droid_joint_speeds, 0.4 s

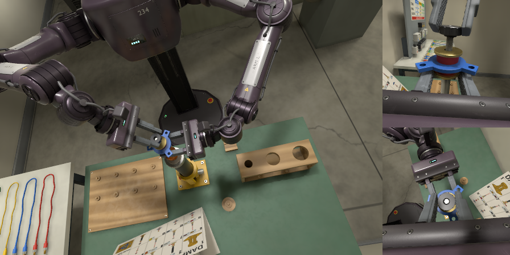R joints 119 38 -97 94 -61 28 -89, 552 -34 1211, 20 53 -82, 93 -36 0, 29. L joints 90 38 -114 84 23 50 -89, 552 -36 1134, -10 -99 -4, -99 10 0, 40. Torso joints 766. Base. Camera 820 118 1745, -44 -8 -89, 25 94 -21

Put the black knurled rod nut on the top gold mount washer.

[-0.01, 0.01, -0.05, 0.04, 0.06, -0.02, 0.02, 1.00, 0.00, 0.00, 0.00, 0.00, 0.00, 0.00, 0.00, 0.72, 0.000, 0.000, 0.000, 0.000]
